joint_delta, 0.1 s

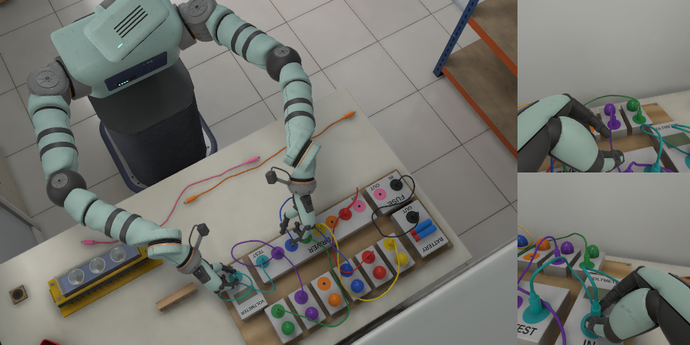R joints 110 41 -73 53 100 -50 75, 806 -44 901, 9 64 -76, 99 -17 -2, 3, tips 15 29 104, 13 52 105, 6 37 53. L joints 117 48 -73 50 113 -59 68, 806 108 988, 11 -62 -78, -98 -18 0, 11, tips 13 -23 104, 13 -56 105, 5 -37 63. Torso joints 84. Base. Camera 1077 -110 2180, -34 18 -92, 50 87 -1

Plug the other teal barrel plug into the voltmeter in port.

R499515505511506492497504t500496500i500503500m500500500 L499500500501500501501501t500500500i500500500m500500500 B500500500
